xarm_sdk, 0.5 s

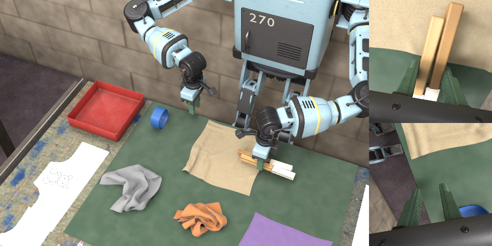R 383 -185 932, 0 1 -100, 100 -2 0, 29. L 488 119 900, -1 0 -100, -100 0 1, 35. Base. Camera 1405 322 2158, -58 -31 -75, -44 90 -3
right.set_servo_cartesian([382.5, -185.2, 931.8, -179.8, -0.6, 88.9])
right.set_gripper_position(226)
left.set_servo_cartesian([488.3, 118.6, 900.4, 179.6, 0.1, -89.8])
left.set_gripper_position(273)
base.move(0.0, 0.0, 0.0)

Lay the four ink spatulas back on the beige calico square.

right.set_servo_cartesian([379.7, -187.4, 931.7, -179.6, -0.6, 89.0])
left.set_servo_cartesian([475.6, 45.5, 902.0, 179.6, 0.2, -90.3])
left.set_gripper_position(236)
base.move(-0.1, -0.1, 0.0)
